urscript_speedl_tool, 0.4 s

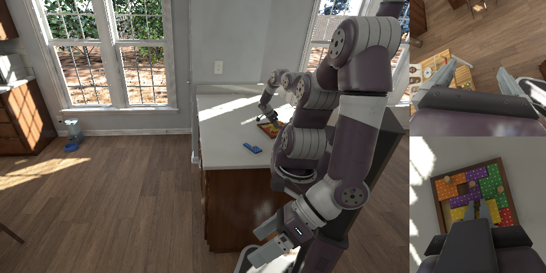R 534 719 1377, 58 81 11, 20 -1 -98, 14. L 129 462 293, -68 73 -8, 33 40 85, 94. Base. Camera 769, 1 51 86, 100 -1 0

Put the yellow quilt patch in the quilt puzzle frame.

speedl(in_tool([-0.015, 0.001, 0.021, 0.00, 0.00, 0.00]), a=5) # right
rq_move(255) # right
speedl(in_tool([0.000, 0.000, 0.000, 0.00, 0.00, 0.00]), a=5) # left
rq_move(0) # left
set_base([0.000, 0.000, 0.000])
